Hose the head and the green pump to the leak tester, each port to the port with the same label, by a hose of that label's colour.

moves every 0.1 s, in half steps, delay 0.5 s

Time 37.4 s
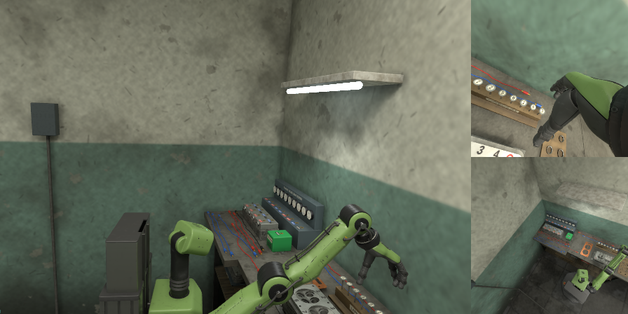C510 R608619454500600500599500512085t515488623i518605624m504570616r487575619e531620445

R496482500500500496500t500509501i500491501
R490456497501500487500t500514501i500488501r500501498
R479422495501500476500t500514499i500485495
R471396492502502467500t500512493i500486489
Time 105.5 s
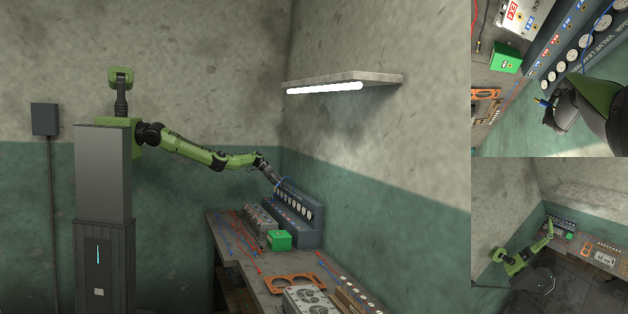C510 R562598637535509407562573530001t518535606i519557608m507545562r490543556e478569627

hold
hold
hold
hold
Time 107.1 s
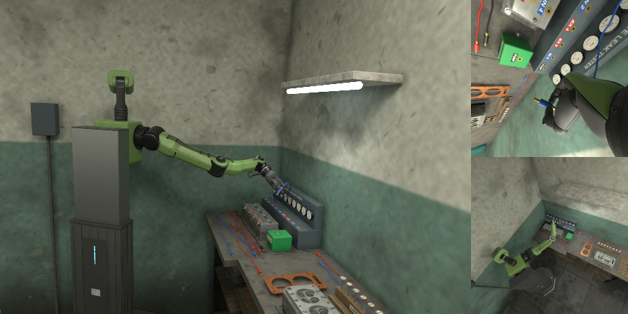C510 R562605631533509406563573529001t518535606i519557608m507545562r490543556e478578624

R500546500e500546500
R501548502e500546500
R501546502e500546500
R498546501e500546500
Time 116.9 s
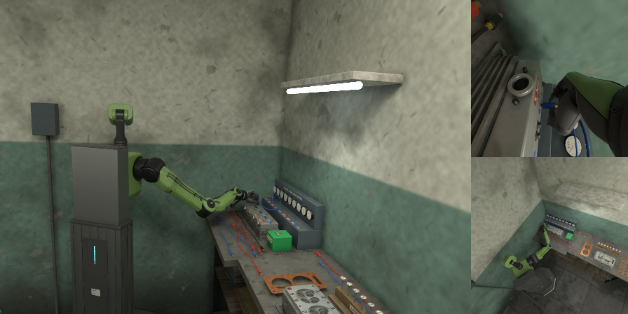C510 R543653730586551507505477597000t510538605i518559609m507545562r490543556e464635641

hold
hold
hold
hold
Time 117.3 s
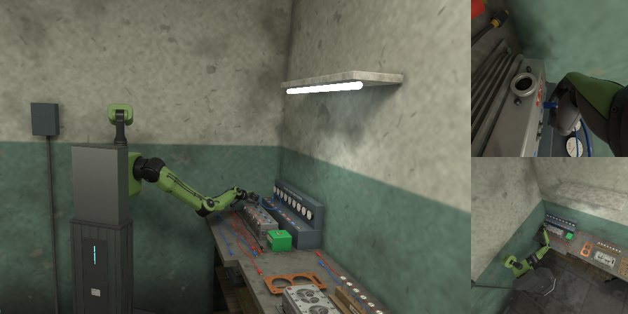C510 R544654730586551502508483598000t510538604i518559608m507545562r490543556e463634644

hold
hold
R504518499487504501500
R503510501479506502500
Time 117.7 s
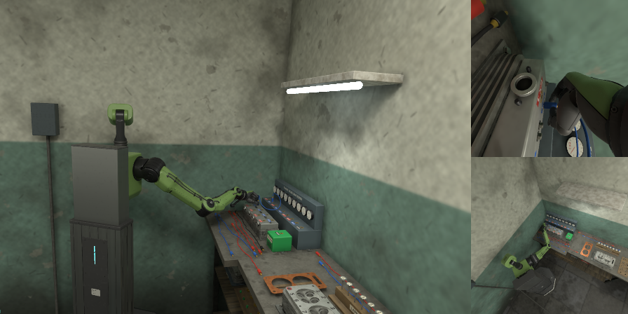C510 R544654730586551503507483598000t510538604i518559608m507545562r490543556e463634644

R503504503475506501500
R501498504477504503500
R501496502486502501500
R501494502494502500500
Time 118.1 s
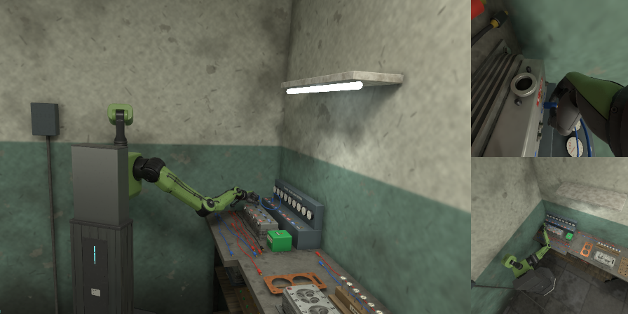C510 R544654730586551501508485599000t510538605i518559608m507545562r490543556e463634644

hold
hold
Rt505521486i505477485
Rt502508496i502491496
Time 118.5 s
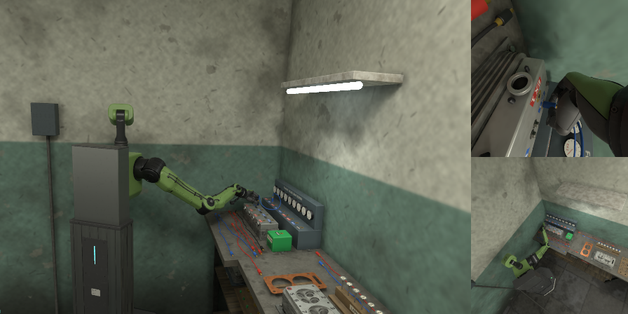C510 R544654730585552491511498599000t513537605i518558608m507545562r490543556e462633649

Rt500499500i500501500
Rt500498500i499503500
Rt500498499i499504499
Rt500496500i499504500
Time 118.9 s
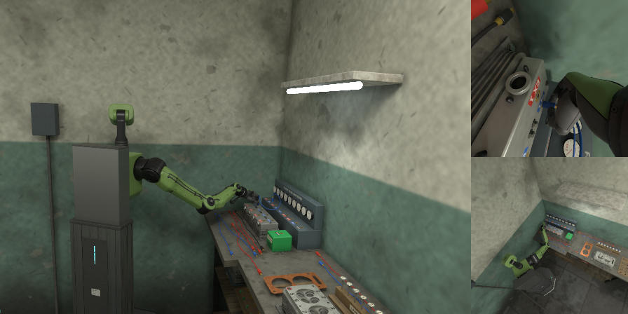C510 R544653730585552491512499599000t514537605i518558608m507545562r490543556e462633649

Rt501491501i499507500m500499505r500498504
R500500500t502492501m500498507r500499505
Rt503496500m500499508r500499506
Rt502500500m500500506r500499506
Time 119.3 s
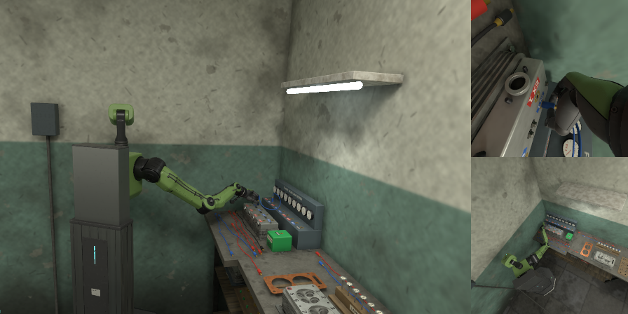C510 R544653730585551491511499599004t514533606i518561608m507545562r490543556e462633649

Rm500500505
R494498500t501501500r500499503
R486492501
R475482501
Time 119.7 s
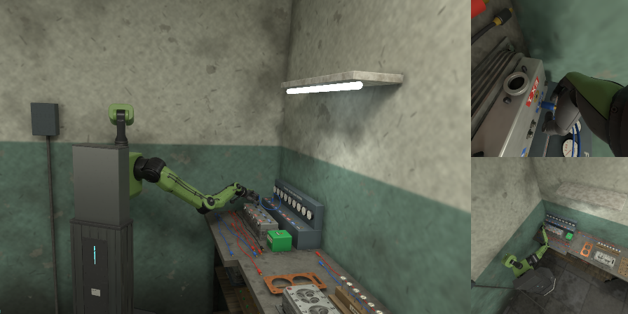C510 R544653730585552491512499599015t516525607i517568608m507543569r490542561e462633650

R465474503500500500500
R457464506503500503500
R447462508507504508500
R423474507518510519500
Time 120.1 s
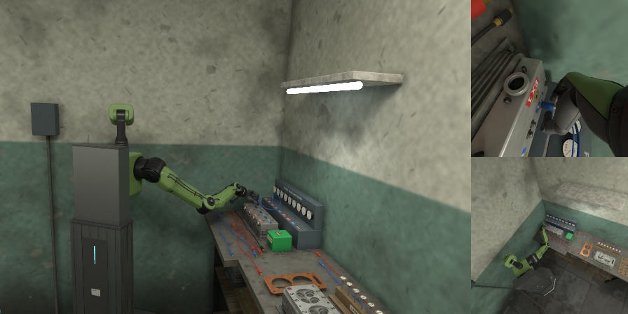C510 R543652731585552491511499599014t517526607i517568608m507543574r490540566e462633649

R397494506530514531500
R387512502537518539500
R391522496538522543500
R398514487537528544500
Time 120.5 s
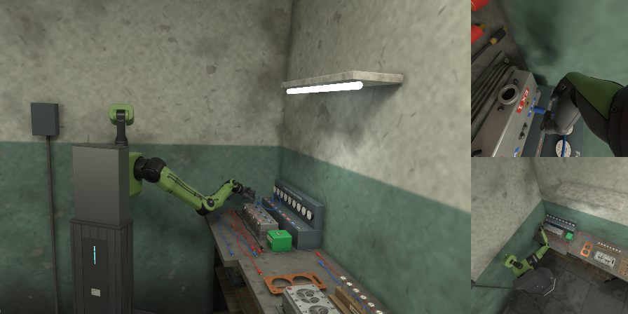C510 R534646731584554491512497599014t517526607i517568608m507543574r490540566e462634647

R407502483532532543500
R425498484525526535500
R445504492518516523500
R468506495509508512500
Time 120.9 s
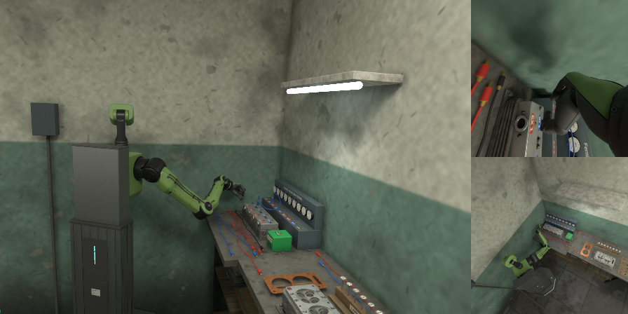C510 R512648732567574497527479594014t517526607i517568608m507543574r490540566e458640643

hold
hold
hold
R501500502500500500500
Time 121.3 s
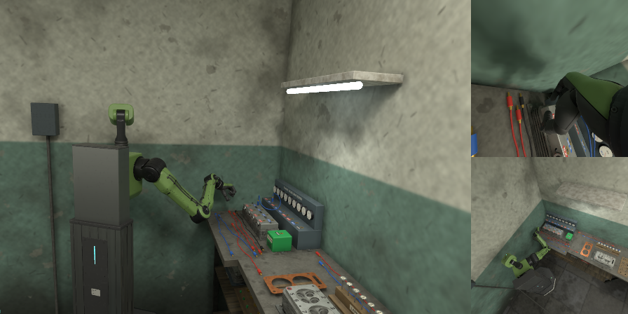C510 R496649729548588503549471582014t517526607i517568608m507543574r490540566e455644641

hold
B501500496
B505500482
B510500463
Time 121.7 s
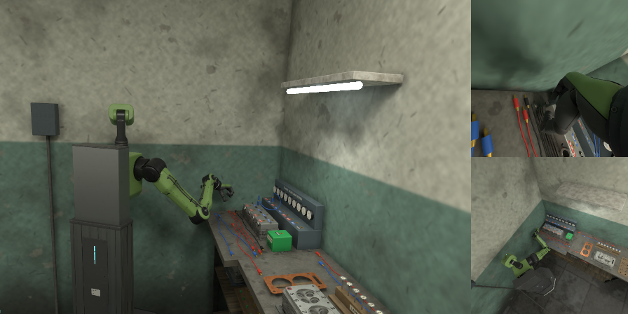C510 R494649729546589503550471582014t517526607i517568608m507543574r490540566e455644641

R502500499 B514499446
R504502499 B517499438
B517499437
R499500498 B515499445
B511500458
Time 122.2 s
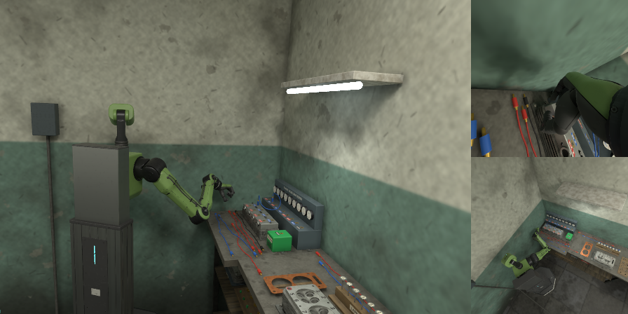C510 R498649726546589502553471580014t517526607i517568608m507543574r490540566e456644638

R497498499 B506500477
R498498501
R497498503
hold
